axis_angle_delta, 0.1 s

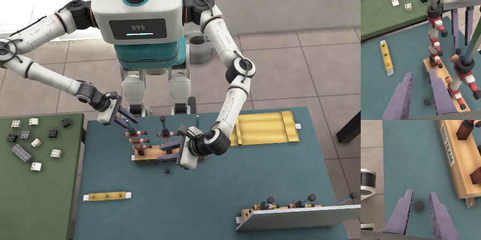R 386 -58 763, 13 56 -82, 98 -22 0, 30. L 574 80 903, -16 -69 -70, -98 21 1, 30. Base. Camera 943 182 1835, -47 -3 -88, 1 100 -4

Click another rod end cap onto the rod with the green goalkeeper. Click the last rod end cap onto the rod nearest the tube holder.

right position: 0.0 0.0 0.0
left position: 0.0 0.1 -5.5; rotation: 0.40 -0.50 0.76 0.4
base: 0.0 0.0 0.0
